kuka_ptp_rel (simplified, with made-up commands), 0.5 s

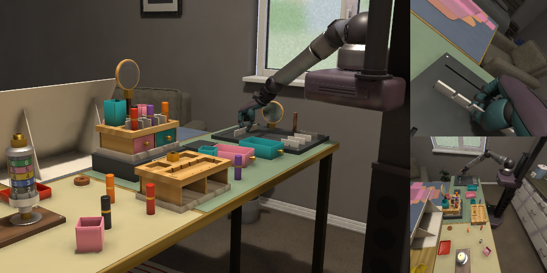R joints 46 91 46 59 -42 15 -28, 696 -191 17, 3 1 -100, 97 22 3, 0, tips 15 40 124, 23 55 125, 7 55 125, -10 40 64, -21 39 58. Torso joints 842. Base. Camera -621 1188 452, 73 -64 -24, -65 -76 1

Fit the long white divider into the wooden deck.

PTP_REL {A1 0.43, A2 -3.67, A3 -0.60, A4 2.85, A5 0.73, A6 0.43, A7 1.63}
GRIP(0.0)
SET_index({index_x -0.2, index_y -1.1, index_z 0.4})
SET_ring({ring_x 0.2, ring_y -0.2, ring_z -4.4})
SET_little({little_x -0.2, little_y 0.1, little_z -3.2})
